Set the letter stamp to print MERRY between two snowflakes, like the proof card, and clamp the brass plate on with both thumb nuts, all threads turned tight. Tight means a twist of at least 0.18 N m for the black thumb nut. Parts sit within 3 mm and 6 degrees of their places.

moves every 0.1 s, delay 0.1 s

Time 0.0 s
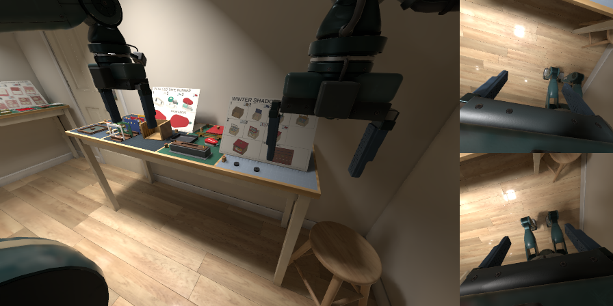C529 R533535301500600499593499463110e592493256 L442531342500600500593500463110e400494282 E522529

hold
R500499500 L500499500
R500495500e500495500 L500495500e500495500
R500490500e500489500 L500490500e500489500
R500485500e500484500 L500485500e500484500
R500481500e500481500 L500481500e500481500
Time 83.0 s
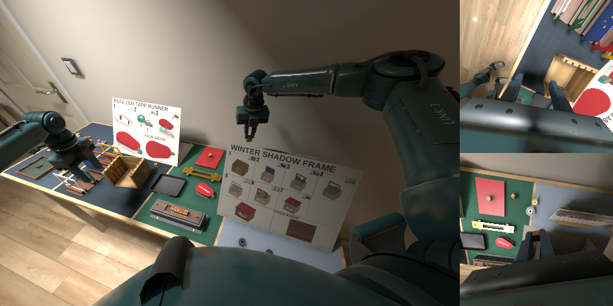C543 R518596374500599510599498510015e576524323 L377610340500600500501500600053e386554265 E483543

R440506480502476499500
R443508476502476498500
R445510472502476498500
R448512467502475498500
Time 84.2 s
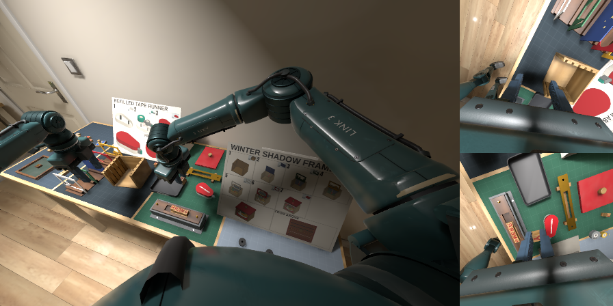C543 R458613334497598517539485591015e527532322 L377610340500600500501500600053e386554265 E483543

R470531474
R480526483
R489520491
R496511497
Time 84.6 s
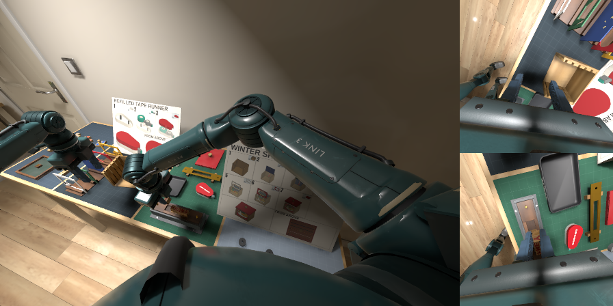C543 R444626322497598518530483594015e513542316 L377610340500600500501500600053e386554265 E483543

R499504500
hold
hold
hold
R502507500499499500500
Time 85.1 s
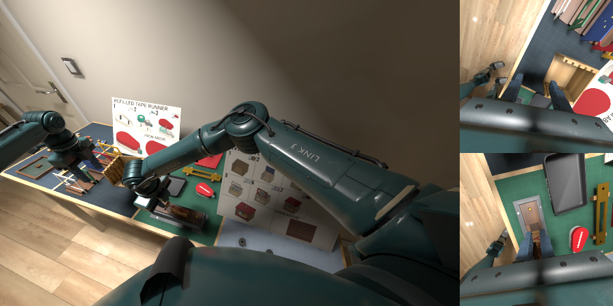C543 R442630321497598518530484594015e512544315 L377610340500600500501500600053e386554265 E483543

R504514500
R504515500500499500500
R502510501
R500507500
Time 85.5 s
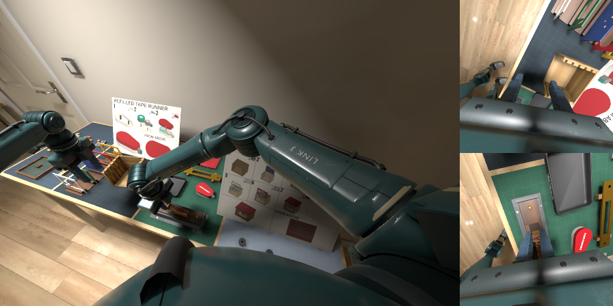C543 R443635320496598518529484594015e512547315 L377610340500600500501500600053e386554265 E483543

R500505500
R500504500
R500503500
R499502498
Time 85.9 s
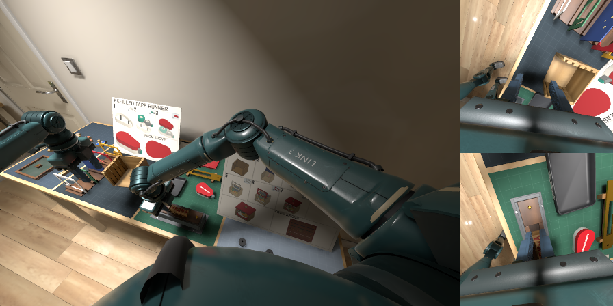C543 R443637321496598518529484594015e512548314 L377610340500600500501500600053e386554265 E483543

R499501497
R500501498499500500500
R501502500497500501500
R501503501494500502500
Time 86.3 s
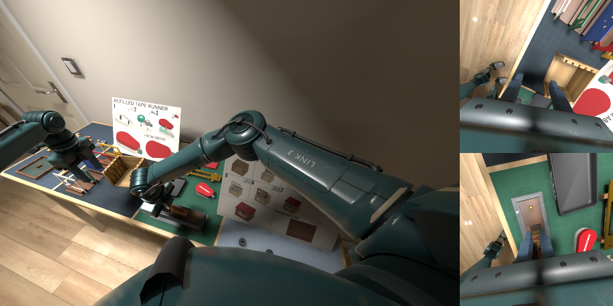C543 R443638320496598517529484594015e512549314 L377610340500600500501500600053e386554265 E483543

R502503502491500503500
R503502502491500503500
R503502502492500503500
R502503501
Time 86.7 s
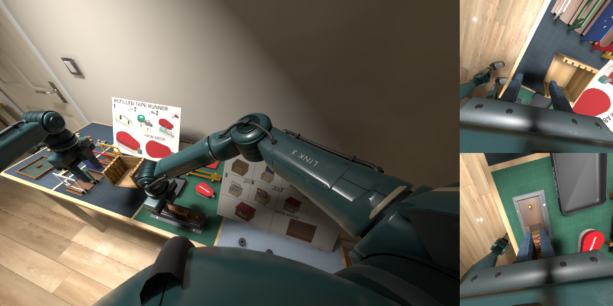C543 R444639320493600506529496595015e516551316 L377610340500600500501500600053e386554265 E483543

R501503500
R501503500500500499500
hold
hold
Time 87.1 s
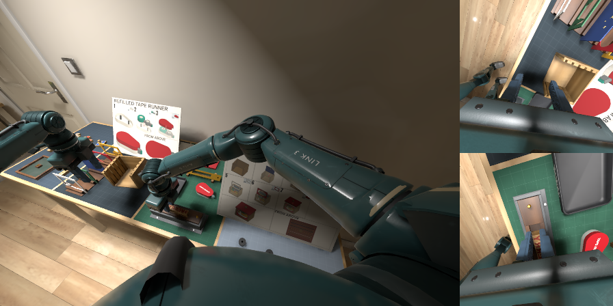C543 R444639321491600502530501596015e517553317 L377610340500600500501500600053e386554265 E483543

hold
hold
R501503500500500499511
hold
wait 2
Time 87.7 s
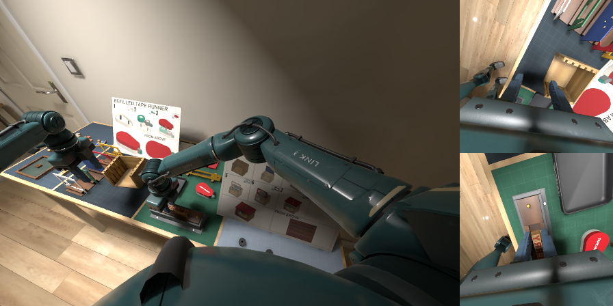C543 R444640321492600502530501595026e517553317 L377610340500600500501500600053e386554265 E483543

hold
hold
R500484502500502501500
R502466505500506501503
R505450513499512501500 L500500500
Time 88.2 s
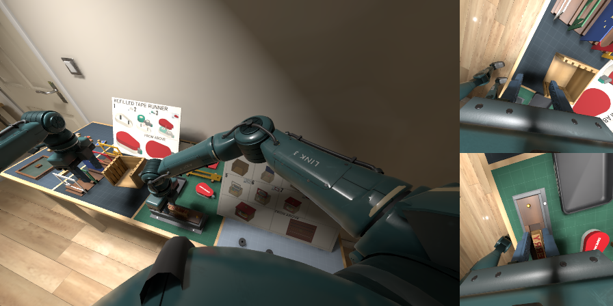C543 R444638321491600502531501595026e517552317 L377610340500600500501500600053e386554265 E483543

R508444520498517501500
R510440525497520501500
R512442526497520501500e518467507
R518444526497520501500e523466506
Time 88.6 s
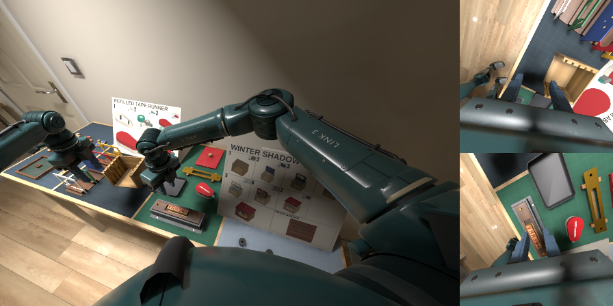C543 R447615328490599502551503586029e524539322 L377610340500600500501500600053e386554265 E483543

R525446526497520501503e530469506
R534452525497520501500
R541458525497520501500
R548466522497519501500
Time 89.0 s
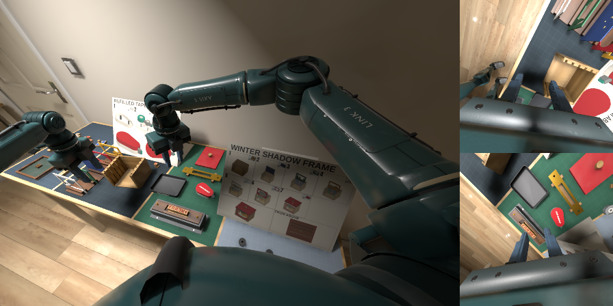C543 R457593339489599501574507567032e537526324 L377611340500600500501500600053e386555265 E483543

R555473521497519501500
R560480518497518501500
R562487516497518501503e556493495
R563493513497518501500e555495491
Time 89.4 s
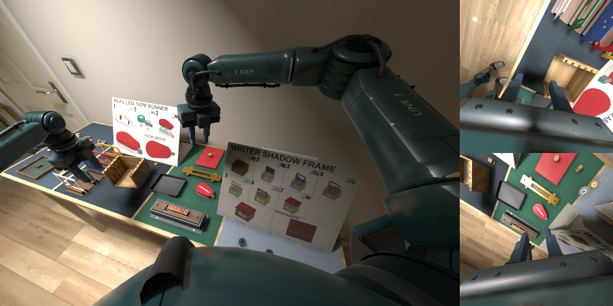C543 R477581347487599501588511546032e559520325 L377611340500600500501500600053e386555265 E483543

R564497512497517501500e555499487
R565502510497517500500e553503484
R565505509496516500500
R564507508497516501500
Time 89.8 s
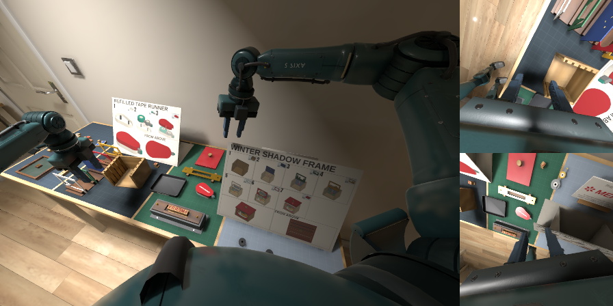C543 R507579353485599500597514519035e582519320 L377611340500600500501500600053e386555265 E483543

R564509507497516501500
R565511506497515500500
R564513506497514500500e536511474
R563514505497514500500
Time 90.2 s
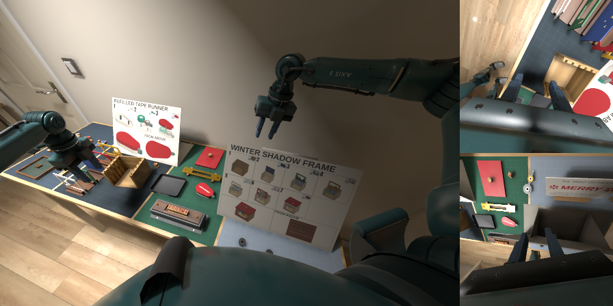C543 R534582356484599499599516495035e602525310 L377610340500600500501500600053e386555265 E483543

R563515504497514501500
R564517503497514500500
R563519503497513500500
R562521502497513500500
